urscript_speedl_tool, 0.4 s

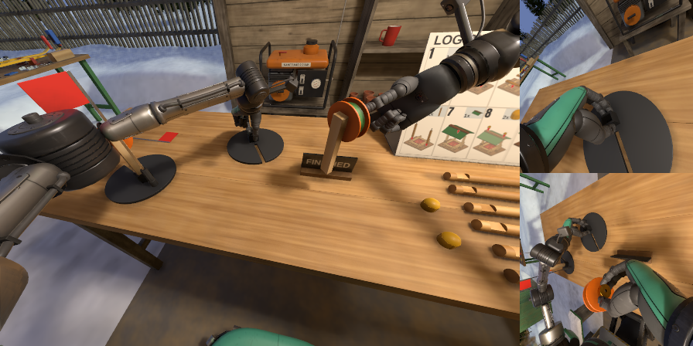R 165 159 286, -91 10 -41, -15 83 54, 18, tips 14 31 123, 23 65 125, 5 64 124, -10 43 56, -22 42 51. L -40 326 494, 1 100 0, 32 0 -95, 19, tips 15 -29 124, 24 -63 125, 6 -63 126, -10 -40 60, -21 -40 54. Base. Head 11 30. Camera 356, -4 72 69, 100 6 0

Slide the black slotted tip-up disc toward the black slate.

speedl(in_tool([0.000, 0.000, 0.000, 0.00, 0.00, 0.00]), a=5) # right
rq_move(246) # right
set_thumb([0.000, 0.000, 0.000]) # right
set_index([0.000, 0.000, 0.000]) # right
set_middle([0.000, 0.000, 0.000]) # right
set_ring([0.000, 0.000, 0.000]) # right
set_little([0.000, 0.000, 0.000]) # right
speedl(in_tool([-0.034, 0.061, 0.002, 0.00, -0.01, -1.09]), a=5) # left
rq_move(241) # left
set_thumb([-0.004, 0.041, 0.013]) # left
set_index([0.004, -0.022, 0.006]) # left
set_middle([-0.001, -0.020, 0.006]) # left
set_ring([0.000, -0.002, -0.006]) # left
set_little([-0.001, -0.003, -0.005]) # left
set_base([0.000, 0.000, 0.000])
set_head([0.00, 0.00])
